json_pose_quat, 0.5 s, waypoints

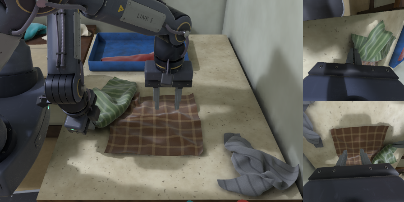R 511 -75 132, 1 10 -99, -99 12 0, 40. L 304 -10 28, 15 46 -87, 29 82 48, 2. Base. Camera 398 -712 611, 9 80 -59, 99 -11 0
{"right": {"position": [0.511, -0.075, 0.132], "rotation": [0.037, -0.663, 0.747, 0.034], "gripper": 0.040}, "left": {"position": [0.304, -0.010, 0.028], "rotation": [0.036, 0.163, 0.954, 0.248], "gripper": 0.002}, "base": [0.000, 0.000, 0.000]}

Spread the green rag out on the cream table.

{"left": {"position": [0.302, -0.014, 0.026], "rotation": [0.035, 0.163, 0.953, 0.252], "gripper": 0.030}}
